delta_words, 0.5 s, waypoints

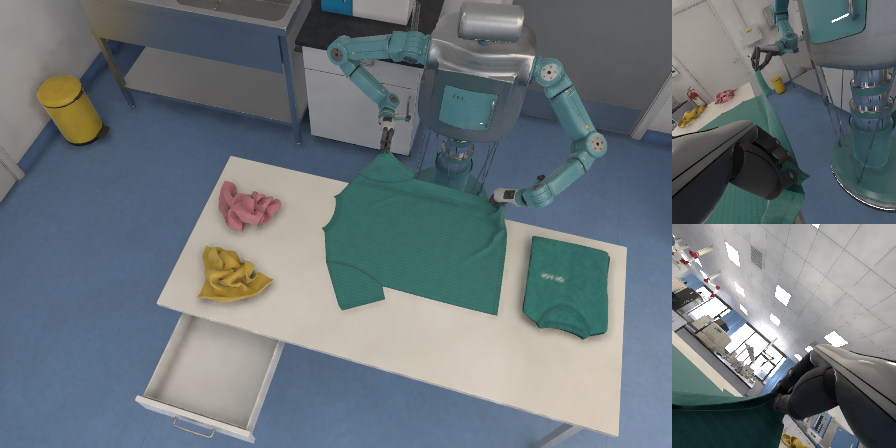R 142 1706 1370, -13 56 -81, -9 -83 -56, 0, tips 14 39 125, 21 48 125, 3 46 125. L 568 1785 1174, 8 96 26, 96 0 -30, 0, tips 17 -42 122, 23 -57 126, 4 -53 124. Base. Camera 2678, -3 85 52, 100 3 0

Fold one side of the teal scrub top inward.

R left 19 up 20 near 58 tipaway 9 cw 1 tipright 2t506536481i496476487m503488493 L left 8 up 4 near 26 tipaway 6 tipright 2t502473486i496525488m501509495 B500500500
